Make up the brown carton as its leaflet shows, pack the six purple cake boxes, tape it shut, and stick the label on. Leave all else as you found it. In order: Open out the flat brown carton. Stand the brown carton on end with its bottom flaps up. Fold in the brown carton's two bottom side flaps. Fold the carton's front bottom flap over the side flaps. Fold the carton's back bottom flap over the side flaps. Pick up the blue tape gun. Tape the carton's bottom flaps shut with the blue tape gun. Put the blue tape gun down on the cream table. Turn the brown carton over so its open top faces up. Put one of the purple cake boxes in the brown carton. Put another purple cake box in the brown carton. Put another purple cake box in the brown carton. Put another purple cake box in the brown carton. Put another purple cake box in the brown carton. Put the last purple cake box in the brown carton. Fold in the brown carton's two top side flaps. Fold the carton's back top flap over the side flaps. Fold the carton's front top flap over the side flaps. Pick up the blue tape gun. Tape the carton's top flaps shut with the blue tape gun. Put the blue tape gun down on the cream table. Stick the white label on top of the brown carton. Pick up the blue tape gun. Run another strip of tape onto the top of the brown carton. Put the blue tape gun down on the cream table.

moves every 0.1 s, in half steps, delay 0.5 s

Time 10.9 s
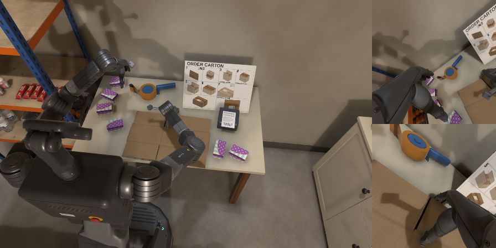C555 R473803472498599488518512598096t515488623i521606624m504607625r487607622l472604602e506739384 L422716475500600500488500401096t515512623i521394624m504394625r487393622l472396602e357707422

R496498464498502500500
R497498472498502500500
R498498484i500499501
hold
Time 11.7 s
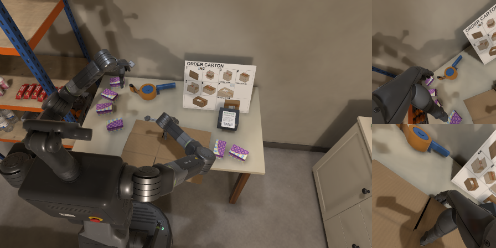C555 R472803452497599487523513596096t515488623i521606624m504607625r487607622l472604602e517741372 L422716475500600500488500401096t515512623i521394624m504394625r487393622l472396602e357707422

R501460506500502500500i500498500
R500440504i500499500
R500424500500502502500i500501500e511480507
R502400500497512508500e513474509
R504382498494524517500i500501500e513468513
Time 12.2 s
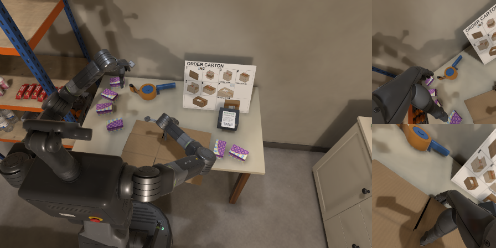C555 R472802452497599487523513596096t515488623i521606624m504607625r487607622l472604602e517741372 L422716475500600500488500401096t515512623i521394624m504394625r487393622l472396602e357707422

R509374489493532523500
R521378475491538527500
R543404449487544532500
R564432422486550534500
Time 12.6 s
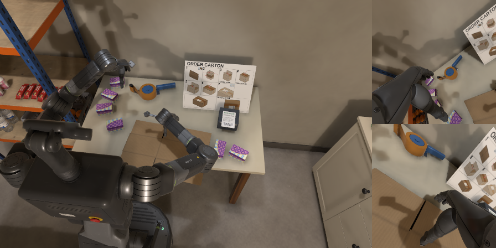C555 R473792453496599487524513596096t515488623i521605624m504607625r487607622l472604602e519738373 L422716475500600500488500401096t515512623i521394624m504394625r487393622l472396602e357707422

R578464405483550532500
R581486398483548528500
R583498394485546528500
R581500394485546528500
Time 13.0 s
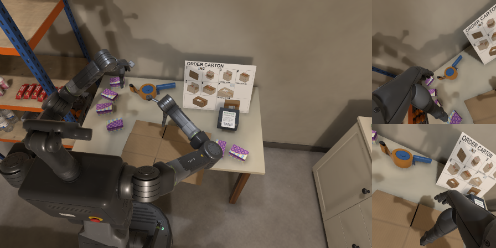C555 R475764449475596486544524586096t515488623i521606624m504607625r487607622l472604602e526729371 L422716475500600500488500401096t515512623i521394624m504394625r487393622l472396602e357707422

R583500394483546524500
R581500394480546520500
R578500393478546519500
R579500394478548519500
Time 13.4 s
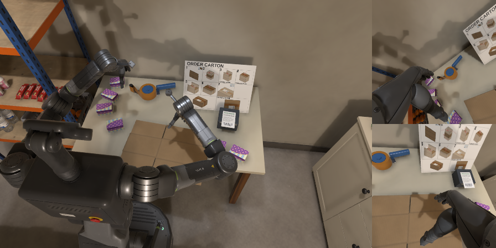C555 R491758430450586490564545563096t515488623i521606624m504607625r487607622l472604602e540722348 L423716474500600500488500401096t515512623i521394624m504394625r487393622l472396602e357707422

R577506399478548519500
R574516405478548519500
R554546427480544516500
R533568454481538512500
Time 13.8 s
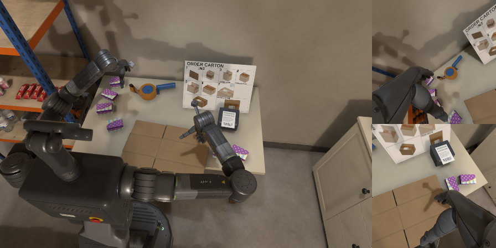C555 R505758411435576498570560538096t515488623i521606624m504607625r487607622l472604602e546703328 L423716475500600500488500401096t515512623i521394624m504394625r487393622l472396602e357707422

R514554478489522507500
R503520492
hold
hold
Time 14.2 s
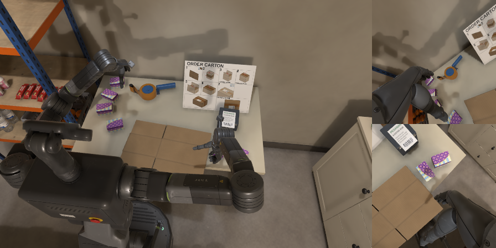C555 R521760391427567511568573503096t515488623i521606624m504607625r487607622l472604602e542673314 L422716475500600500488500401096t515512623i521394624m504394625r487393622l472396602e357707422

hold
hold
hold
L500502500500504500500
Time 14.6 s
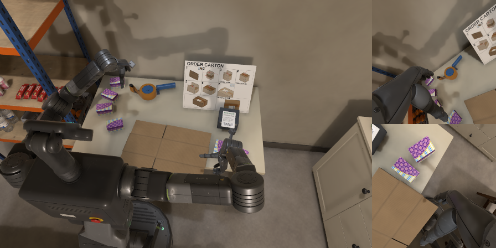C555 R526770385425564519562577485096t515488623i521606624m504607625r487607622l472604602e542674314 L423716475500600500488500401096t515512623i521394624m504394625r487393622l472396602e357707422

R498498500 L500508504502508500500
L501514508504512500500
L503520510506518499500
L507526511508526501500
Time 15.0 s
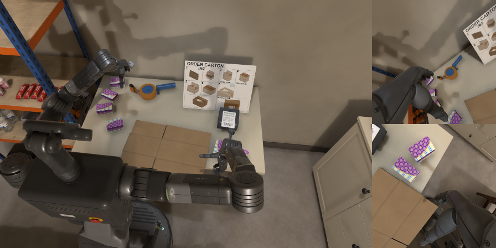C555 R526769385426564519562577485096t515488623i521606624m504607625r487607622l472604602e542673314 L422716475500600500488500401096t515512623i521394624m504394625r487393622l472396602e357707422

L510532515512530501500
L512538517514534500500
L512542517516538500500
L512546517520542500500
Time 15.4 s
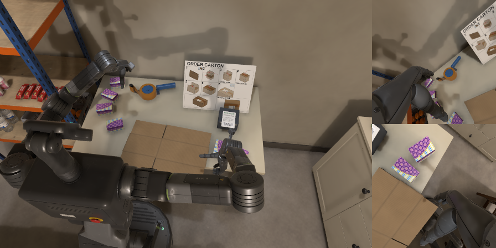C555 R526769385426564519562577485096t515488623i521606624m504607625r487607622l472604602e543674314 L423718476500600501483501401096t515512623i521394624m504394625r487393622l472396602e356708422

L512548515526544501500
L510548515530544501500
L510546513534544498500e469552477
L504538514538540496500e467554474
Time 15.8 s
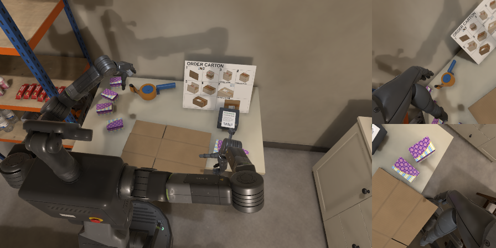C555 R526769385426564519562577485096t515488623i521606624m504607625r487607622l472604602e543674314 L426724479500600509463509408096t515512623i521394624m504394625r487393622l472396602e353714421

L497526512543536493500
L489516513547530489500
L481500512551524486500
L471488509557520486500e452542463
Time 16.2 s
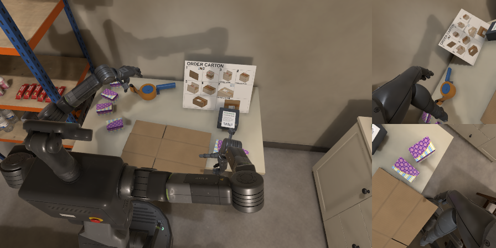C555 R526769385426564519562577485096t515488623i521606624m504607625r487607622l472604602e543674314 L429736484505596529433525430096t515512623i521394624m504394625r487393622l472396602e345725417

L458478505565516491500e451544457
L447472496576514499500e446540454
L442462484590512514500e446534452
L438460467606510528500
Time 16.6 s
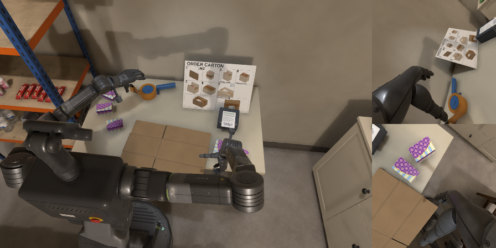C555 R526769385426564519562577485096t515488623i521606624m504607625r487607622l472604602e543674314 L430740487518584551421544456096t515512623i521394624m504394625r487393622l472396602e338732412

L444460446613508538500
L455468425614508544500
L470476409610508544500
L480488398604512545500e458516448
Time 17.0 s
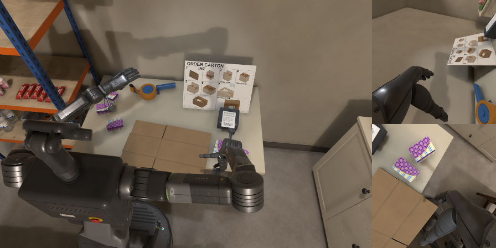C555 R526769385426564519562577485096t515488623i521606624m504607625r487607622l472604602e543674314 L421734489531545584420560497096t515512623i521394624m504394625r487393622l472396602e324742401

L485502389599514543500e460510450
L491516384593518542500e461504454
L493526382587522538500e465500458
L493536386578524535500e467498461
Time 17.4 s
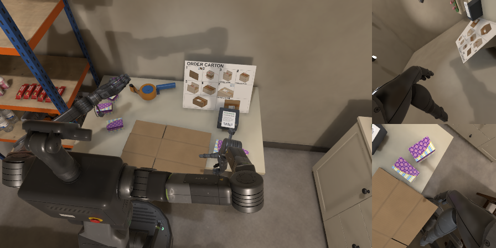C555 R526769385426564519562577485096t515488623i521606624m504607625r487607622l472604602e543674314 L410725477534479592409519537096t515512623i521394624m504394625r487393622l472396602e312746389

L490544392572526532500e472496465
L487548401564526529500e474494469
L486546413555524524500e477492472
L486546425547524521500e481492478
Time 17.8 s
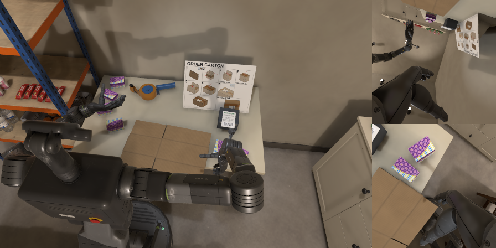C555 R526769385426564519562577485096t515488623i521606624m504607625r487607622l472604602e543674314 L409724455552441562415468542096t515512623i521394624m504394625r487393622l472396602e306748381

L485540437536522520500e486494481
L484534449530518517500
L486526463521514512500
L489518477513510507500
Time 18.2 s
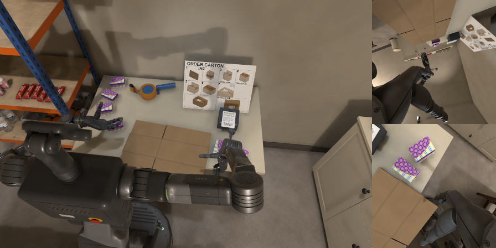C555 R526769385426564519562577485096t515488623i521606624m504607625r487607622l472604602e543674314 L408734427576436511436428526096t515512623i521394624m504394625r487393622l472396602e298746372

L495508491506506503500
L498502498
hold
hold
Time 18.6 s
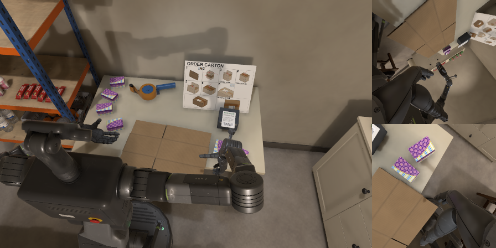C555 R526769385426564519562577485096t515488623i521606624m504607625r487607622l472604602e543674314 L405743413584448484449415514096t515512623i521394624m504394625r487393622l472396602e295745369

hold
hold
L496498502
L496496504
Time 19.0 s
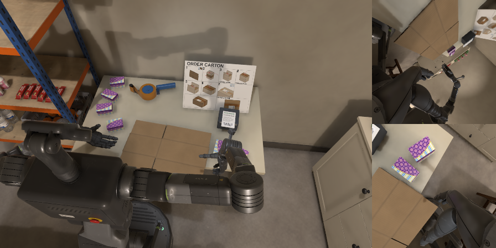C555 R526769385426564519562577485096t515488623i521606624m504607625r487607622l472604602e543674314 L404745410584450479452413512096t515512623i521394624m504394625r487393622l472396602e294744369

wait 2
L498500500
hold
Lt514491502i501494498m500497500
Lt545464498i502482491m500486497r499494498l499499499
Lt559434481i504473484m500477494r498484493l497496498
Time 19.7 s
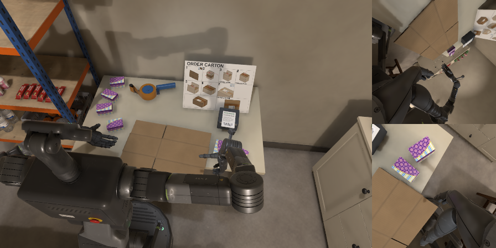C555 R526769385426564519562577485096t515488623i521606624m504607625r487607622l472604602e543674314 L404744411584450479452413512096t515512623i521394624m504394625r487393622l472396602e294744369

Lt541415461i505470477m500466485r496469483l493489492
Lt501419454i503481484m500472484r497476485l490481483
Lt479447469m500479484r497481484l492487488
Li501497496m501489490r498490490l495494493
Li501497496l498497497
R498500502t500502501i500498501m500498500r500498500l500499501 L498502502t495497499r500498498
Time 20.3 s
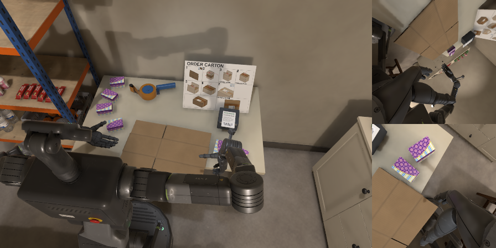C555 R526769385426564519562577485096t515488623i521606624m504607625r487607622l472604602e543674314 L404744411584450479452413512086t560480621i523378616m504380623r487386619l471396602e294744369

R501518512t500507501i500492501m500492500r500492500l500495503 L495522509503500510500l500500499
R505538526498500500500t500512501i500489501m500488500r500488500l500492504 L494544517504500520500l499499498
R506550534t500514501i500487500m500488500r500488500l500492504 L493558523507498525500l499498497
R506550534i500488500m500488500r500488500l501492504 L493560523507498525500
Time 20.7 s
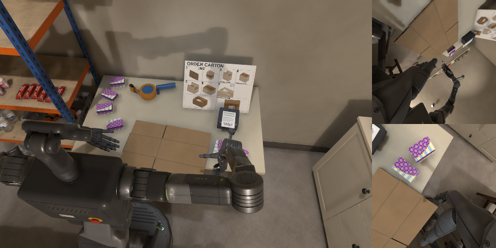C555 R526769385426564519562577485096t515488623i521606624m504607625r487607622l472604602e543674314 L404744411584450479452413512030t559398575i527359600m504347603r482356598l461381590e294744369

R506550534500498498500t500505500i500488500m500488500r500488500l501493503 L493560523507498527500t501500500
R506550532i500488500m500488500r500488500l501489502 L492558521505500528500
R505548530t500501498i500488500m500488500r500488500l500488501 L492558519505500528500t501500500
R503546526t500507500i500495500m500495500r500495500l500489500 L492558519507500525500t499500500
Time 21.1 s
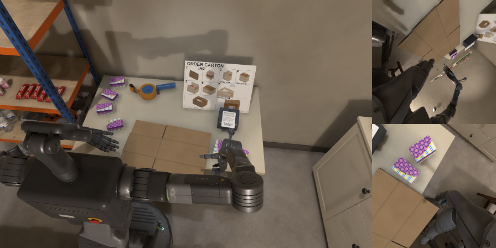C555 R527775388425564518562577484085t515496624i521596625m504597625r488597622l472598606e545682318 L404751413588458478460409510030t556396575i527356597m505346602r483355598l461379587e294743371

R500542522t500512500i500496500m500495500r500495500l499497500 L498552516506498521500
R498536518t500511500m500497500l500497500 L501546512504498516500t499500500
R495530511t500501500m500499500 L504536504501500510500
R492526505t501512498i500492499m500495499 L506528499
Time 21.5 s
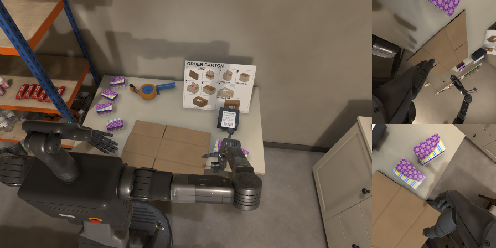C555 R528786394425564517562577485062t515504625i521580625m504582625r488581622l473585610e546696322 L403764417595477477478403505030t557397574i527356597m505346602r483355598l460377585e295742374

R492524503t500504500i500499500m500499500 L508526499
R492520501t500509499i500497500m500497500 L508522497
R494512501t499498500i500504500m500502500 L506514497
Ri500503500
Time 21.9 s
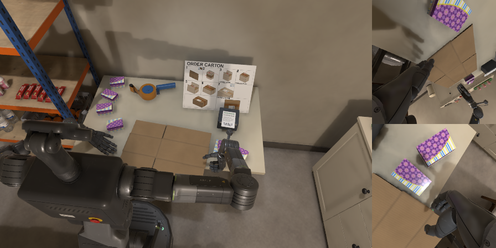C555 R529794398425564517563577485046t515514625i521575625m504576625r488576622l472579610e546704325 L403775420597491477491400502030t556396574i527356597m505346602r483355598l460377585e297743376

L498502500
Lm499498498
Lm499498497
Lm499498497
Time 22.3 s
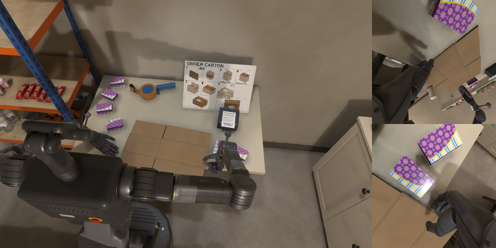C555 R527799399426564518563576485036t516521624i521571625m504573625r488575622l473577610e546708326 L404781420597493477493400502030t555396574i527356597m505346602r483355598l460377585e300745377

R498498502
Lm499497496
R498498502
R498498502 Lm500496496
hold
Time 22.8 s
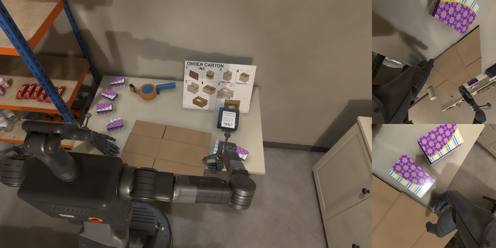C555 R527800399426565518563576485040t515519624i521574625m504575625r488575622l473577610e546709326 L405781420597493477493400502029t555396574i527356597m504348604r483355598l460377585e300745377

hold
R488498501 L508502497m499496495
R478498504 L515502494
R474500505 L521502494
R476500505 L520504496500500496500m499495494
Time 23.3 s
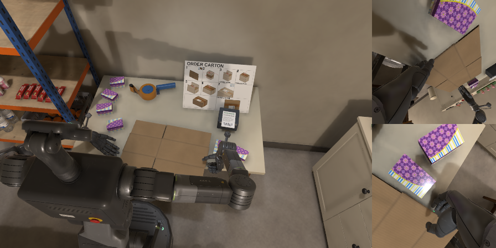C555 R527800400426565518563576485040t515519624i521574625m504575625r488575622l473577610e545709326 L405781420597493477493400502029t555396574i527356597m505348604r483355598l460377585e300745377

R482498504 L500508500496500482500
R486498504 L480512502492500467500m501495494
R486500504m500497501 L472516503489500455500
R484498504m500496501 L476516503489500453500
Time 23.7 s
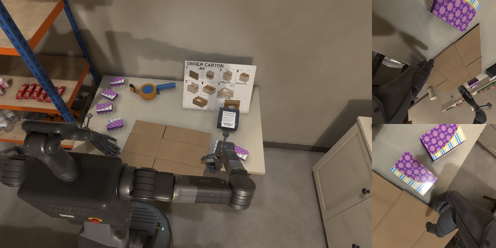C555 R525800400426565518563576485040t515519624i521574625m504575625r488575622l473577610e545710327 L407781419597493477493400502029t555396574i527356597m504348604r483355598l460377585e301746377

R480494504i500498500m500495501 L494512499492500467500m501494492
R474490505i500497500m500494500 L513506494
R469486508i500496500m500491500 L527504491m502493492
R467484508i500494500m500488499 L531504488m503493492
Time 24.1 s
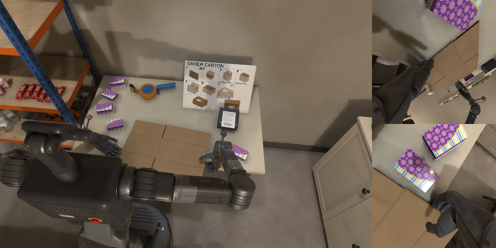C555 R523800400427566518564576485042t515519624i521576625m504578625r488575622l473577610e545710327 L404781420595477477477403505029t555396574i527356597m503348604r483355598l460377585e302750374

R471480507m500484498 L527506489496500486500
R475474507i500489499m499481497 L523506489m504494493
R477466507i499488498m499479495 L519508490m504493492
R479460506t500500501i499487498m500477495 Lm505493492
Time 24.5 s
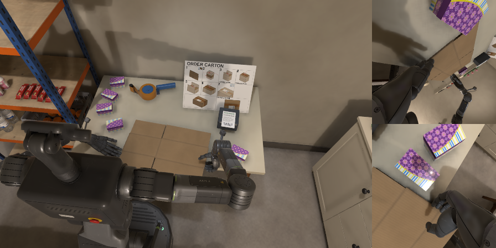C555 R522798400427567517565575484047t515519624i521579626m504583627r488575622l473577610e545709327 L402782421592467478468406507029t555396574i527356597m502348603r483355598l460377585e304752372

R476456505i500488498m500478494 L517508490496500480500
R476456503m500481495 L515508490
R472456501 L515508488m504494492
R472456501i500500501 L515508488m503493490
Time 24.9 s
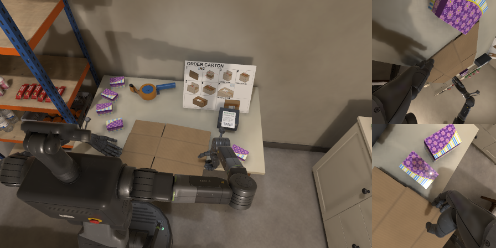C555 R522792401428568518566574484046t515519624i521578626m504583627r488575622l473577610e546705326 L403782420593469478470405507029t555396574i527356597m503348603r483355598l460377585e303752372

R478474500i500504502m501493499 Lm502494491
R484492500i500507502m501495499 L513506492m501492489
Ri500509502m501497500
Ri500511502m500497500 L513504492m500491489
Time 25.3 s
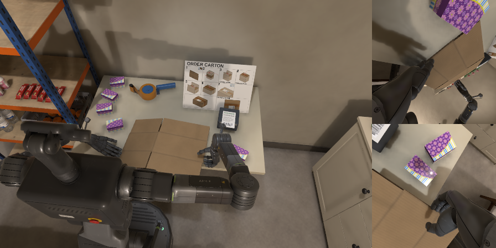C555 R520783401428567518565575485033t515519625i521566623m504569623r488575622l473577610e546701324 L402782420592468478469405508029t555396574i527356597m505348604r483355598l460377585e304752372

Ri500511502m500497500
Ri500511502m500497500 Lm499491489
Ri500511502m500496500
R486500504i500507501m500496500 L513506492497500488500m498491489
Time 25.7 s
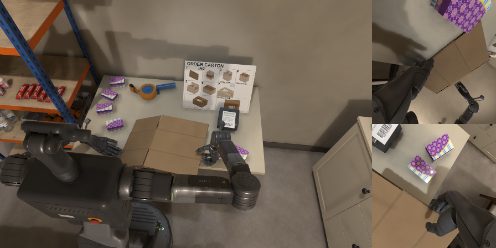C555 R518778400427566518564575485033t515519625i521566624m504569624r488575622l473577610e547697323 L402782419591466478467406508029t555396574i527356597m507348603r483355598l460377585e304753371

R480482502i500498499m500498500 L513506490
R470462501i500495499m499498501 L513508487m498491490
R464452500m499498501 L510508483497500488500m497492490
R462452498m499499501 L508506483m496492490
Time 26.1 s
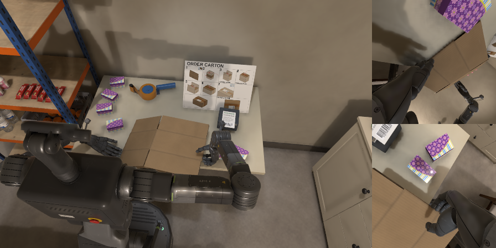C555 R519778400427566518564575485040t515519625i521576626m504571624r488575622l473577610e547697323 L402782419591466478466406508029t555396574i527356597m506348602r483355598l460377585e304753371

R460456499 L510506483m495494492
R460458501i500499500m499500501 L516506482m494495493
R460462501m499501501 L518504482m494494491
R458466501m499502501 L518502482497502492500m495491488
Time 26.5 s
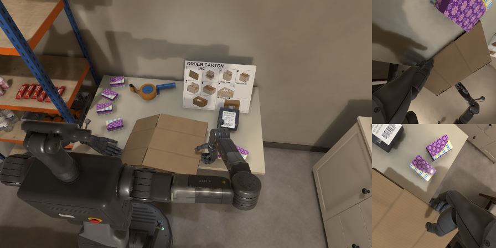C555 R516772400427566518564575485040t515519625i521576626m504572624r488575622l473577610e547695322 L403782419591464479465407508030t555396574i527356597m507347603r483355598l460377585e304753370

R458470501i500499500 L518500484
R456474501m499503501 L518500484m496492490
R454480503m499503501 L521502486495500494500
R455488507m499503501 L521504490m497494491
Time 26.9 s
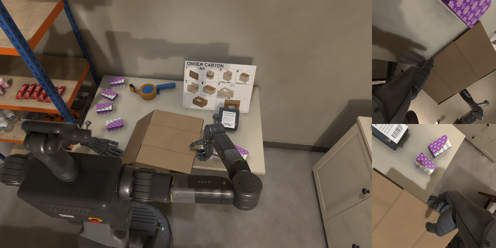C555 R509763400427566518564576485039t515519625i521575626m504571625r488575622l473577610e546692321 L404782416590463479463407508030t555396574i527356597m505347603r483355598l460377585e304754369

R455498507i500498500m499504501 L525504489m498493490
R453508507 L529504489497500492500m498494491
R453518507m499505501 L533506488m499494491
R457526507m499508502 L535506490
